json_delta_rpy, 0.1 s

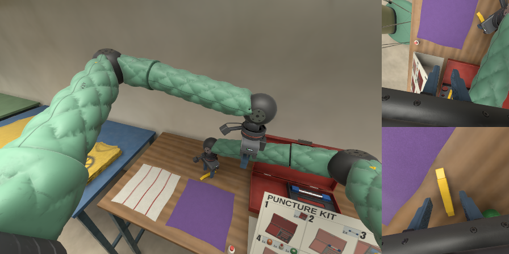R 719 139 34, 0 0 -100, 63 77 0, 54. L 550 -14 356, 0 0 -100, 100 0 0, 24. Base. Camera 141 32 755, 77 29 -56, 35 -94 0

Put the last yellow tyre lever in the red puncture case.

{"right": {"position": {"x": 0.4, "y": -0.3, "z": -4.9}, "grip": 0.32}}
